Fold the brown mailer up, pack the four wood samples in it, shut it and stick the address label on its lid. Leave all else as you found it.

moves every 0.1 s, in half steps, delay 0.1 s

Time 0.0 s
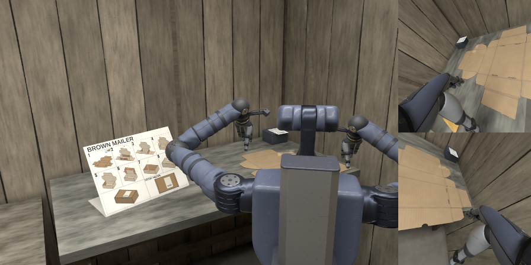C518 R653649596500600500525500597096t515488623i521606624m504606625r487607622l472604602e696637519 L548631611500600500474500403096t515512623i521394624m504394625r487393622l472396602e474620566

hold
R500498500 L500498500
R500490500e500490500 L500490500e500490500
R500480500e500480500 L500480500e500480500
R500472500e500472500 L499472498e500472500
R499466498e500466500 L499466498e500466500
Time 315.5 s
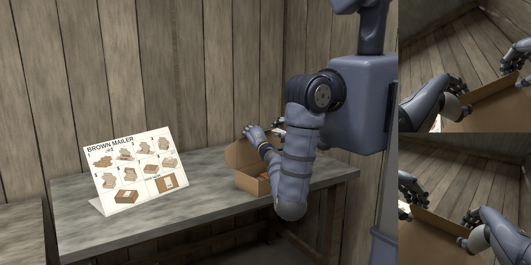C518 R584620627424541551476410536031t515525624i523572625m504568625r488567621l473570609e706605593 L555620607481541589524590463030t515475624i523429625m504432625r487432622l472432610e567633475

R512482479493500494500 L513480481493500494500e493496486
R503494492 Le494498496
hold
hold
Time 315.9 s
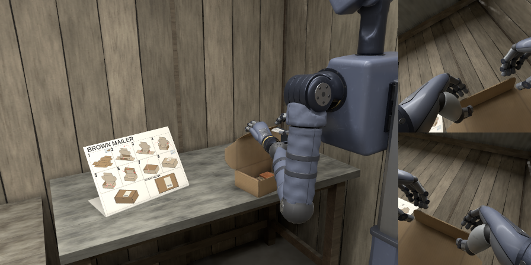C518 R586617623426546549472413540031t515524625i521570625m504569625r488570621l473571609e708603593 L557617604482546587527587460031t515476624i521431626m504430626r487430622l472429610e566633474

L502500499
Re500518482
Re502538457
R499500498e502546442
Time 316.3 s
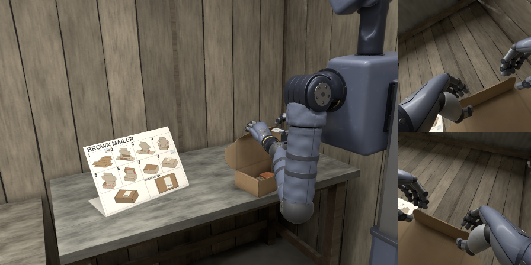C518 R586617623426546549472413540030t515524625i521570625m504569625r488570621l473572609e709607588 L557617604482546587527587460031t515476624i521431626m504430626r487430622l472429610e566633474

Re496548435
Re492548431
Re487548429
Re479546428
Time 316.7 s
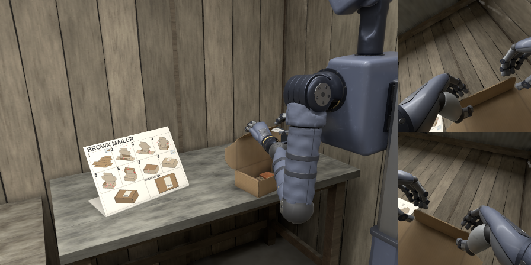C518 R586617623426546548472413540030t515524625i521570625m504569625r488570621l473572609e707618574 L557617604482546587527587460031t515476624i521431626m504430626r487430622l472429610e566633474

Re474544426
R500500500e469538429
Re467532434
Re467526443
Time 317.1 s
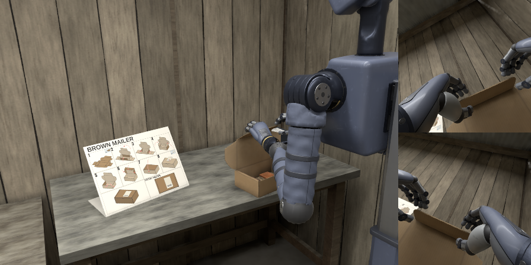C518 R586617623426546549472413540030t515524625i521570625m504569625r488570621l473572609e701626558 L557617604482546587527587460031t515476624i521431626m504430626r487430622l472429610e566633474

Re472520454
Re480510472
hold
hold
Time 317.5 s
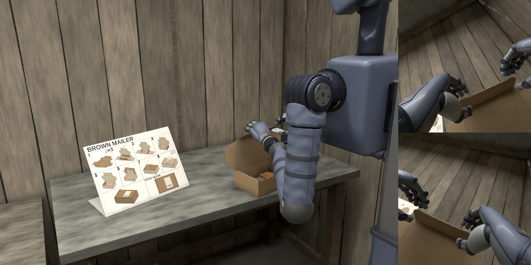C518 R586617623426546549472413540030t515524625i521570625m504569625r488570621l473572609e697629552 L557617604482546587527587460031t515476624i521431626m504430626r487430622l472429610e566633474

hold
R513506509485504501500 L487504491495496485500e476498496
R529512520470508503500 L472510482491492471500e464494488
R535514523464508504500 L470516479489492468500e469494486
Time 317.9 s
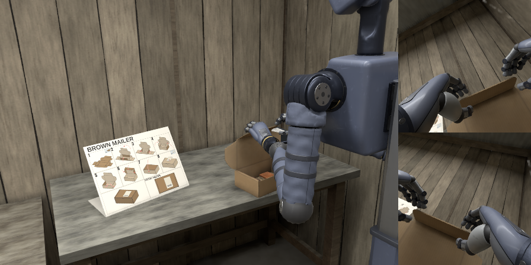C518 R588618625426549547474416547030t515524625i521570625m504569625r488570621l473572609e702626557 L555618602484549586535584458031t515476624i521431626m504430626r487430622l472429610e562632472

R534514521463506502500 L469514477489492468500e475494485
R534514521465506501500 L469514477487492468500e476494487
R533514522465508501500 L468514479487492468500e477492489
R531514523465508501500 L467514480489492468500e476492491
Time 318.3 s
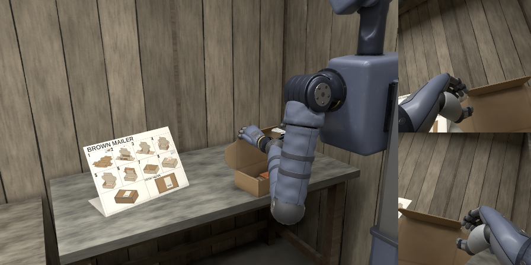C518 R596622629428559535478432570030t515524625i521570625m504569625r488570621l473572609e712618568 L549621597493559580557569455031t515476624i521431626m504430626r487430622l472429610e557631469

R530512526466508503500 L466514483489492468500e473494495
R524510537468508502500 L460512490488492466500e465494505
R518508547465508501500 L452508501489490468500e458492515
R512506554465508501500 L447504509489492468500e456488523
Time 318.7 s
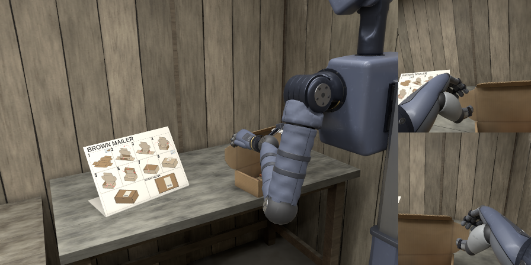C518 R602624636428566523484452586030t515524625i521570625m504569625r488570621l473572609e716610578 L541625594505566575575547454031t515476624i521431626m504430626r487430622l472429610e549629470

R509506558465506501500 L443504511489492468500e455488527
R507504558466506503500 L443504511487492468500
R509504558466508503500 L443506511487492468500
R509504558465508501500 L443504511489492468500
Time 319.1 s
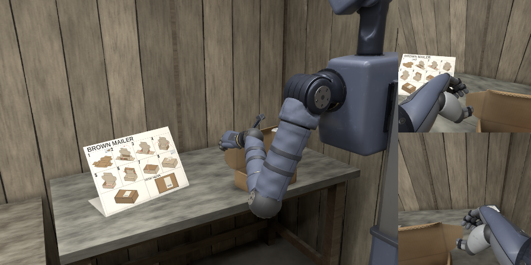C518 R604626648428569509490477597030t515524625i521570625m504569625r488570621l473572609e715602590 L529626596517569570587523456031t515476624i521431626m504430626r487430622l472429610e539626476

R504506556467508500500 L448506516489492468500
R480518538476506500500 L471518533492494477500
R457528516486502502500 L499528545494496487500
R467520505494500501500 L508520532497498495500
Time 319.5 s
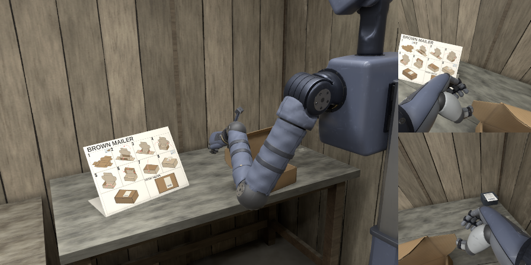C518 R601629658428569497494499600030t515524625i521570625m504569625r488570621l473572609e708600597 L521629602528569566592502460031t515476624i521431626m504430626r487430622l472429610e536625485

hold
hold
hold
hold
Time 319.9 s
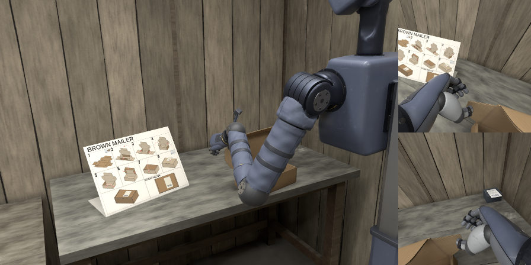C518 R599631658428569496494500600030t515524625i521570625m504569625r488570621l473572609e706601597 L522631604529569566592500460031t515476624i521431626m504430626r487430622l472429610e537625486

hold
L499502503
R501500502 L498500501
hold
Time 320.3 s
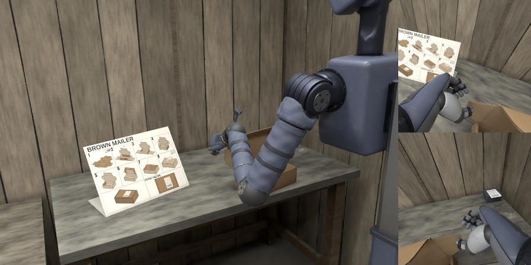C518 R599631658428569496494500600030t515524625i521570625m504569625r488570621l473572609e706601597 L522631605528569566592500460031t515476624i521431626m504430626r487430622l472429610e537625486

hold
hold
R489508494500502500500t500503500i500498501m500497501r500497500l500497500 L509508509t500497500i500503500m500503500r500503500l500502500
R479514488i500497501 L518514516t500494499i499504499m500502499
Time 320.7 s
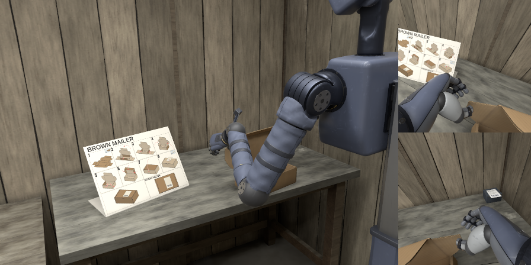C518 R599631658428569496495500600030t515524625i521570625m504569625r488570621l473571609e705602597 L522631605528569566592500460030t515476624i521431626m504430626r487430622l472429610e537626487

R475516485t500504499i500499500m500499500 L522516518t500497500i500502499m500503499
R479516488t500501500i500498500m500499500 L520516519t500495499i500504499
R487510491 L512510512t500502500i500499500m500499500
Ri500499500m500499500 Lt500496499i500502500m500501500
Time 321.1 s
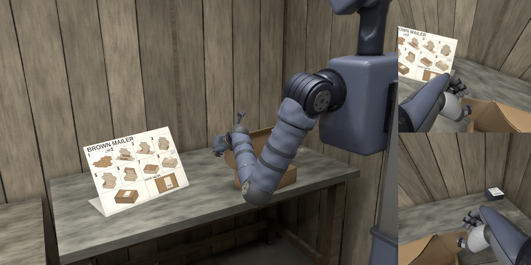C518 R594634655428569496495500600024t515528624i521567626m504567626r488567621l473569609e702605595 L526635609529569566592500460021t516471624i521435625m504433625r487433622l472431610e541627490

Lt499502501i500498501m500500501
Rt500504500i500495500m500495500r500496500l500496500 Lt500499501i500502501m500503501r500505500l500505500
Rt500505500m500494500r500495500l500495500 Lt500498501i500504500m500505500r500506500l500506500
Rt500505500i500494500m500494500r500495500l500495500 Lt500496500i500506500m500506500r500506500l500506499
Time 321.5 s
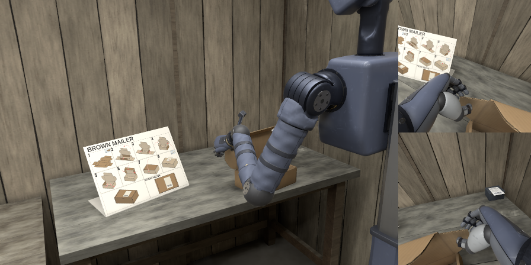C518 R593634655428569497495500600020t515529625i521564626m504564626r488565622l473566610e702605595 L526634609528569566592500460021t515471624i521435626m504435626r487436622l472433610e541627490

Rt500505500i500494500m500494500r500495500l500494500 Lt500495500i500506500m500506500r500506500l500507499
Rt500505500i500494500m500494500r500495500l500494500 Lt500495500i500505500m500506500r500506500l500506500
Rt500505500i500494500m500494500r500495500l500494500 Lt500496500i500506500m500506500r500501500l500505500
Rt500501500i500493500m500499499r500495500l500494500 L502500499t500499500i500506500m500506500l500505500
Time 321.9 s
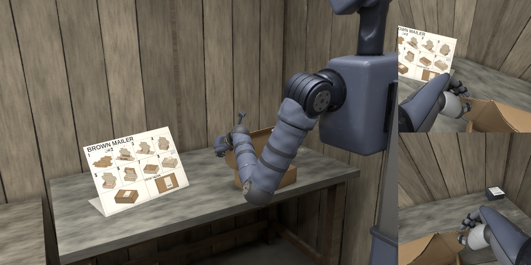C518 R593634655428569497495500600007t515535625i521557626m504557626r488558622l473559610e702605595 L526635609528569566592500460008t515466625i521443626m504442626r487443622l472442609e541627490

Rt500507498i500496499m500497498r500492500l500494500 Li500506500m500501499l500505500
Rt502519492i499492495m500493496 Lt501487496i499505497m501504497r501503499l501505500
Rt504530486i499487492m500490495r501495498 Lt502476491i499510495m501507496r501504499
R499502498500502500500t504531485i499488492r501493497 L502500499500498500500t502477491i499508495m501508496
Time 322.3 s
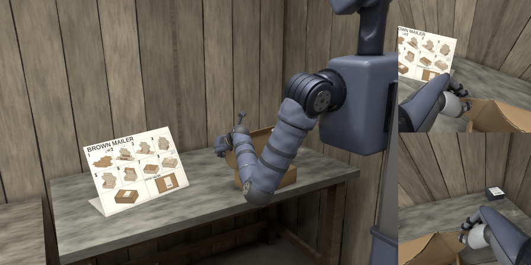C518 R593634655428569496495500600000t515537624i521550625m504556625r487554623l473553610e702605595 L526635609528569566592500460002t515463624i521449625m504443626r487443622l472448609e541627490

R503500492500516500500m501490496r501492496l500498500 L506500495500486500500t502477490i499510495m500509496r500504498e521508503
R503500483498528501500i498487494r501493497 L514500491502472499500t503475489i499513494m500510496r501505498
R504500480498534501500r502493497 L517500490502466499500t503473487i499514493m501511495
R503502479498536501500 L519500489499466498500r501504499e551514516
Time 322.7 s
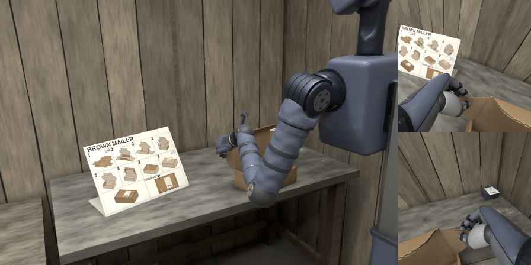C518 R594634653428569507509500600000t515539623i520551624m504555625r487554622l472551610e698612590 L528635608519569570596501473000t515461624i520449624m503444626r487443621l473449609e550630492

R501502479499534503500 L520500491499468498500t504472486i500515493m501512495l500501500e531506514
R501502478501532502500 L520502491502468499500i502516493e522504514
R500500476498528501500 L524500491502472499500e515502513
R499500474498522501500 L527500492502478499500i497514494m500512494e507500514
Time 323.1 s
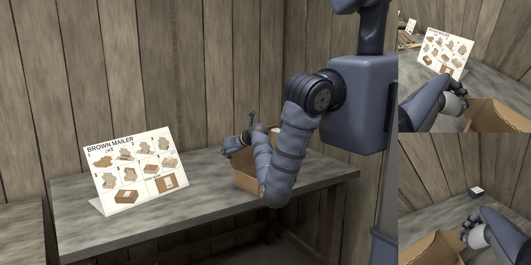C518 R595634649432569525533499594000t515539623i519551624m505555626r487555623l473550610e692620582 L531635605501569572600501498000t516460623i525450624m504444626r487443621l473449609e555631494

R496500473499516503500t504527487m500490495r501491496 L528500494501484497500e506500513
R494500472499512503500 L527500496499488498500e507500510
R490500474498508501500 L528500498500492500500e505498511
R488500475500506500500 L529500500500496500500e502498508
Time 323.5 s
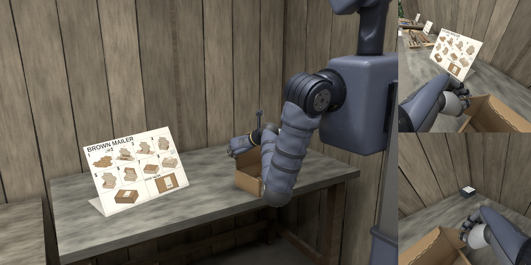C518 R595635644435569532544500590000t516540623i519551624m504553625r487551621l473550610e688623578 L536635603493569572600501510000t516460624i525449625m503446625r488445621l473450609e556631497

R486500475t502527487i501485493m500493497r501497499 L526498503t503472486i495515492e498498510
R483500477499500503500 L526498508502500499500e497498512
R479500479499500503500 L527500510e496496515
R477500480500500500500t499526487m501497499 L526502512499498498500e498496519
